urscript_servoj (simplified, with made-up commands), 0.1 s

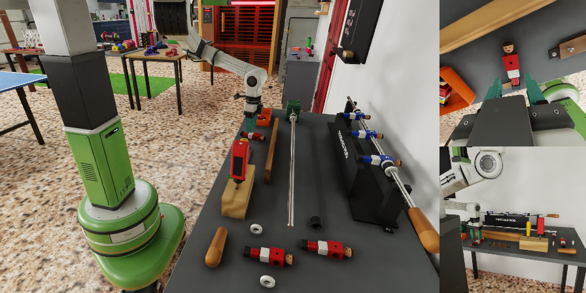R joints -106 70 115 109 -62 -75 0, 567 248 876, 0 0 -100, -19 -98 0, 50. Torso joints 543. Base. Camera 693 -782 1366, -23 83 -50, 96 26 0
servoj([-1.8495, 1.2285, 2.0093, 1.9052, -1.0859, -1.3046, -0.0069])
rq_move(120)
set_torso([0.543])
set_base([0.000, 0.000, 0.0000])

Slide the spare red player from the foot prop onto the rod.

servoj([-1.8513, 1.2226, 2.0159, 1.8986, -1.0796, -1.2987, -0.0029])
set_base([0.000, 0.000, 0.0002])
